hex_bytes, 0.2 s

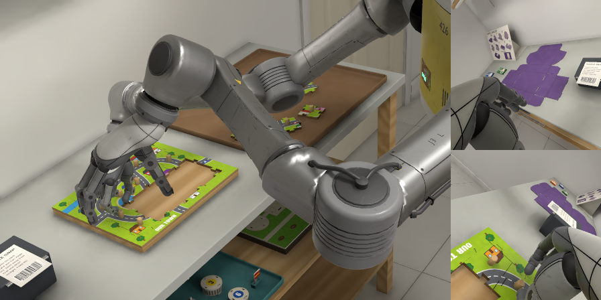R -318 918 1318, -2 100 -2, -48 -3 -88, 11, tips 17 32 122, 18 71 124, 7 48 76, -11 44 67. L -216 653 960, 1 100 0, 94 -1 35, 104, tips 9 10 133, 25 -112 135, 6 -113 135, -11 -113 131. Base. Camera 1764, -5 52 85, 100 10 0

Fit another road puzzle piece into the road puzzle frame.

8B96777877FD7FD6E8DDA8008008008008008008007FD816800808810800800800800800800000800800800800800800800800800800800800800800800
